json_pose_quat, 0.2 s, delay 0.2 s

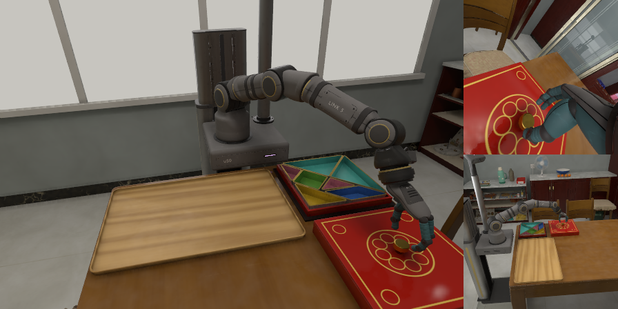R 672 251 880, 0 0 -100, 100 8 0, 47, tips 13 9 105, 20 69 105, 5 69 106. Base. Camera 1037 -178 1324, -87 15 -48, 19 98 -4
{"arm": {"position": [0.672, 0.251, 0.880], "rotation": [0.000, 0.678, 0.735, -0.001], "gripper": 0.047, "thumb": [0.013, 0.009, 0.105], "index": [0.020, 0.069, 0.105], "middle": [0.005, 0.069, 0.106]}, "base": [0.000, 0.000, 0.000]}

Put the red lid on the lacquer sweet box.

{"arm": {"position": [0.671, 0.250, 0.881], "middle": [0.005, 0.069, 0.105]}, "base": [-0.001, -0.001, 0.000]}
